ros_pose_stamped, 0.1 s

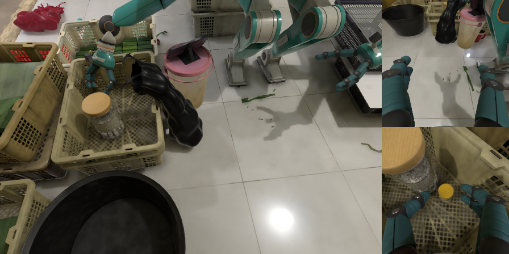R 215 -728 184, 52 -38 -77, -57 -82 1, 61, tips 0 -40 145, 12 38 146, -12 38 146. L 355 90 314, 0 -87 -50, -100 2 -3, 126, tips 0 75 145, 12 -74 147, -12 -74 147. Camera 825 -424 800, -53 5 -85, 11 99 -1
right_pose: {position: {x: 0.2152, y: -0.7279, z: 0.1842}, orientation: {x: 0.897, y: -0.280, z: 0.325, w: 0.108}}
right_gripper: {position: 0.0611}
right_thumb: {thumb_x: 0.0000, thumb_y: -0.0398, thumb_z: 0.1450}
right_index: {index_x: 0.0115, index_y: 0.0384, index_z: 0.1464}
right_middle: {middle_x: -0.0115, middle_y: 0.0385, middle_z: 0.1461}
left_pose: {position: {x: 0.3554, y: 0.0898, z: 0.3142}, orientation: {x: 0.600, y: -0.625, z: 0.360, w: 0.346}}
left_gripper: {position: 0.1261}
left_thumb: {thumb_x: 0.0000, thumb_y: 0.0751, thumb_z: 0.1454}
left_index: {index_x: 0.0115, index_y: -0.0741, index_z: 0.1465}
left_middle: {middle_x: -0.0115, middle_y: -0.0741, middle_z: 0.1465}

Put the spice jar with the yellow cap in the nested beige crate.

right_pose: {position: {x: 0.2113, y: -0.7235, z: 0.2338}, orientation: {x: 0.897, y: -0.277, z: 0.330, w: 0.105}}
right_gripper: {position: 0.0615}
right_thumb: {thumb_x: 0.0000, thumb_y: -0.0400, thumb_z: 0.1450}
right_index: {index_x: 0.0115, index_y: 0.0393, index_z: 0.1465}
right_middle: {middle_x: -0.0115, middle_y: 0.0388, middle_z: 0.1462}
left_pose: {position: {x: 0.3554, y: 0.0897, z: 0.3142}, orientation: {x: 0.600, y: -0.625, z: 0.360, w: 0.346}}
